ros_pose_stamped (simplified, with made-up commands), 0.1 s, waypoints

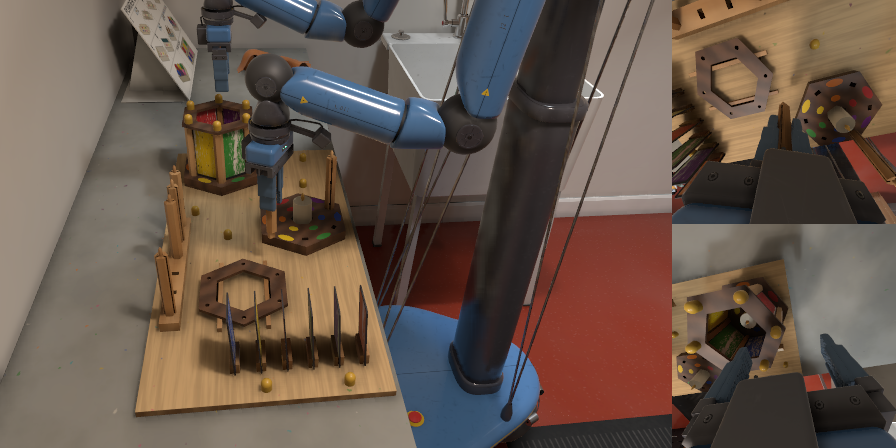R 522 -254 215, 0 0 -100, 0 -100 0, 94. L 432 155 150, 1 1 -100, -42 -91 -1, 18. Base. Camera 458 1041 726, -13 -81 -58, -99 13 4
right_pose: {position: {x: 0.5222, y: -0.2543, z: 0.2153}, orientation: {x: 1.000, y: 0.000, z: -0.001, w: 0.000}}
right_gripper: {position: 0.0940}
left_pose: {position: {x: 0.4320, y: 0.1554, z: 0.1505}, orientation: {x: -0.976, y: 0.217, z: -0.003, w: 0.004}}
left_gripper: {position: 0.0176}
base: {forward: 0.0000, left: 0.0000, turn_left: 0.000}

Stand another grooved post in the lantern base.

right_pose: {position: {x: 0.5221, y: -0.2542, z: 0.2152}, orientation: {x: 1.000, y: 0.000, z: 0.000, w: 0.000}}
left_pose: {position: {x: 0.4044, y: 0.1393, z: 0.1467}, orientation: {x: -0.986, y: 0.169, z: 0.000, w: 0.001}}
left_gripper: {position: 0.0004}
base: {forward: 0.0003, left: 0.0000, turn_left: -0.001}
